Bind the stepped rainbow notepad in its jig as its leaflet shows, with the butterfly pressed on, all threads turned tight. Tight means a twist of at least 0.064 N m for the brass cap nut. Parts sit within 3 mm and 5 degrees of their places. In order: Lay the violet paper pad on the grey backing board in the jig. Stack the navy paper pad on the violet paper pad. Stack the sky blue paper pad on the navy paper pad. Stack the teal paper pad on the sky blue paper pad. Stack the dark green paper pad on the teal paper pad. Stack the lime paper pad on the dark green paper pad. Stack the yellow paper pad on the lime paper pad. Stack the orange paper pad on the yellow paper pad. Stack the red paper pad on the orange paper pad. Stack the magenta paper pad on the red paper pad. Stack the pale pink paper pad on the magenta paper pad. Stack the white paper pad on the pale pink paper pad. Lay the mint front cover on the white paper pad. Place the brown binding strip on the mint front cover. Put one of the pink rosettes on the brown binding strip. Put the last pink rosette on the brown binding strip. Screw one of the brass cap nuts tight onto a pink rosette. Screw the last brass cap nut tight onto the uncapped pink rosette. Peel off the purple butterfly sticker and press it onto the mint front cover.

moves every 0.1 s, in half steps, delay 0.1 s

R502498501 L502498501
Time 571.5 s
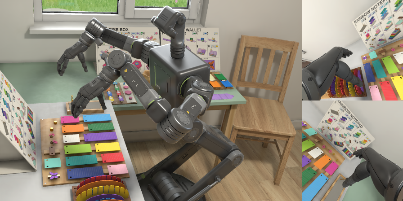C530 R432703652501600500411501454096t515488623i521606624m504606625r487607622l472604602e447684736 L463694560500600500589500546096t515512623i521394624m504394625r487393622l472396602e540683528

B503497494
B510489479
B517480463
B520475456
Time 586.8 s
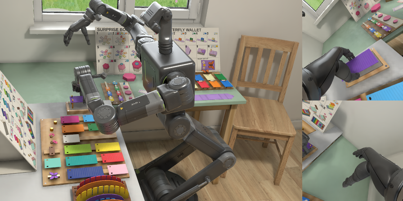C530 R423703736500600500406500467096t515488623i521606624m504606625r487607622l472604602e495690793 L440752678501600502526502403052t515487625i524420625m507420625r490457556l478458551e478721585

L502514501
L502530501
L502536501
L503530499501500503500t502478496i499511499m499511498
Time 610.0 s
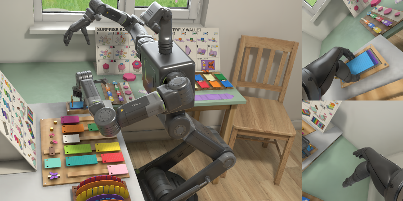C530 R423703736500600500406500467096t515488623i521606624m504606625r487607622l472604602e495690793 L441760678500600500528500404066t515495624i524414626m506413626r490458557l478459552e479724585

Lr500501504l501501504
Lr500501507l501501506
hold
Lr500501504l500500503
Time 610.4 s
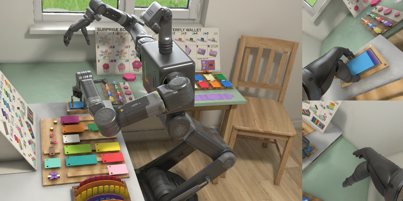C530 R423703736500600500406500467096t515488623i521606624m504606625r487607622l472604602e495690793 L441760678500600500528500404067t514495624i524413626m506412626r490459564l479461557e479724585

Ll500500502
hold
hold
L502480501
L503458499
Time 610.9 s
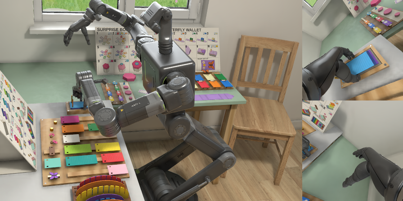C530 R423703736500600500406500467096t515488623i521606624m504606625r487607622l472604602e495690793 L441759678500600500528500404067t514495624i524413626m506412626r490460566l478461559e479723585

L504432489
L505424472t501498500i499501500m500502500e490458480
L508444439t501493500i499502500m500504499e507470449
L515476410t500498500i500501500m500502500e528494425
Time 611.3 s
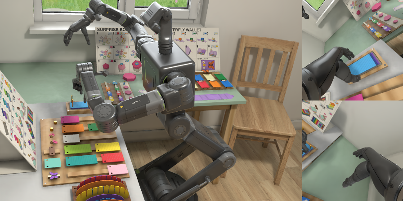C530 R423703736500600500406500467096t515488623i521606624m504606625r487607622l472604602e495690793 L442745672499600500528500404064t515492624i524414626m506414625r490460566l478461559e478717580

L517498391t500491500i500504500m500504500e544508416
L517506390t500502500i500500499m500499500e551510416
L519508392501502498500e556508420
L517510391i500498500e561506424
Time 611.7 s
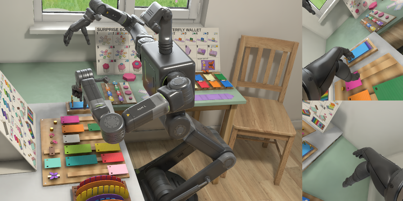C530 R423703735500600500406500467096t515488623i521606624m504606625r487607622l472604602e495690793 L445746650499600501527501404060t515490625i524415625m506415625r490460566l478461559e489718562

L517510390
L517510391500500500500
L517510391
L517510391
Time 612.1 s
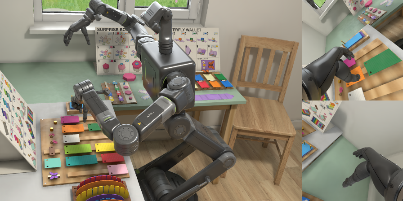C530 R423703735500600500406500467096t515488623i521606624m504606625r487607622l472604602e495690793 L448749627499600501527501404063t515492625i524414626m506414625r490460566l478461559e503719547

L517510390
L517510391
L517510391
L516510393
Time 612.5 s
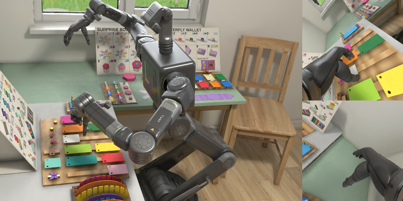C530 R423703736500600500406500467096t515488623i521606624m504606625r487607622l472604602e495690793 L452751604499600501527501404063t515492625i524414626m506414625r490460566l478461559e518719538

L517510391e559484470
L516510393e554482472
L517510398e548486479
L516510406e539490486
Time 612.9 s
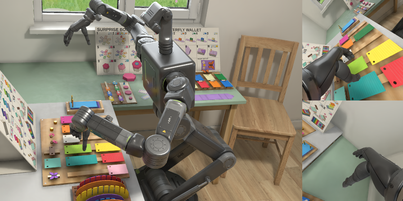C530 R423703735500600500406500467096t515488623i521606624m504606625r487607622l472604602e495691793 L455753582499600501527501404063t515492625i524414626m506414625r490460566l478461559e530716532

L511506426
L509504450
L504502476
hold
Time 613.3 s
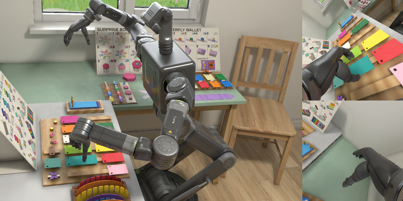C530 R423703735500600500406500467096t515488623i521606624m504606625r487607622l472604602e495690793 L457755570499600501527501404063t515492625i524414626m506414625r490460566l478461559e535714531

L500498500500502500500
hold
hold
L499514502
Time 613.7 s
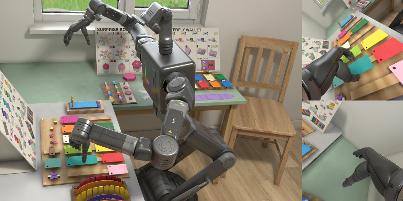C530 R423703735500600500406500467096t515488623i521606624m504606625r487607622l472604602e495690793 L456755570499600501526501403063t515492625i524414626m506414625r490460566l478461559e534715531

L499528502
L502530501
L503522499
L503516499
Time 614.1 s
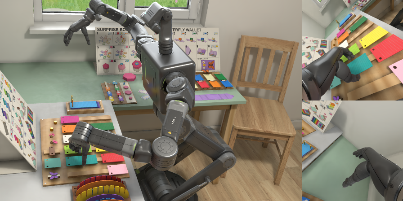C530 R423703735500600500406500467096t515488623i521606624m504606625r487607622l472604602e495690793 L456761570499600501526501403063t515492625i524414626m506414625r490460566l478461559e535717531

L502514501
hold
hold
L501498498
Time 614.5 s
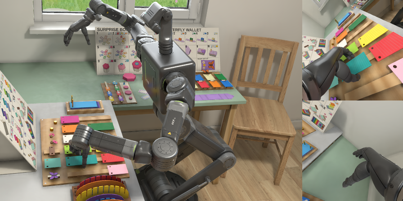C530 R423703735500600500406500467096t515488623i521606624m504606625r487607622l472604602e495690793 L456762570499600501526501403063t515492625i524414626m506414625r490460566l478461559e535717532

Lt500495500i500505500m500505500
Li500510500
Lt500495500i500505500m500505500
Lt500501500i500500499m500505500
Li500500499m501500500
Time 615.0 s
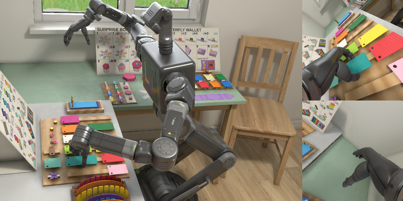C530 R423703735500600500406500467096t515488623i521606624m504606625r487607622l472604602e495690793 L456762570499600501526501403056t515490625i524419626m506419625r490460566l478461559e535717532

Lt501487499i499507499m500505499r500500499l500500499
Lt502472496i499513499m500510498r500500497l500500497
Lt502463492i499518498m499516496l501500497
Lt502466492r500500497
